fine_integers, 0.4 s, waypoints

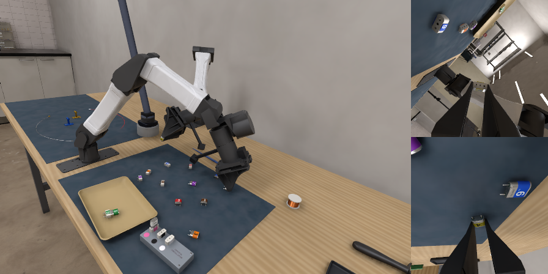R 520 -73 14, 46 18 -87, -36 93 0, 18. L 257 -118 104, -17 -97 -17, 52 -24 82, 21. Camera 813 -586 439, -57 71 -41, 76 65 8
51956,-7280,1374,-4853,25799,1311,1784,25704,-11782,10359,17392,3584,-5530,2111

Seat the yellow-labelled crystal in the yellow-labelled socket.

50835,-7127,4540,-4254,26064,3351,784,26600,-10708,11380,17079,2856,-5150,1111
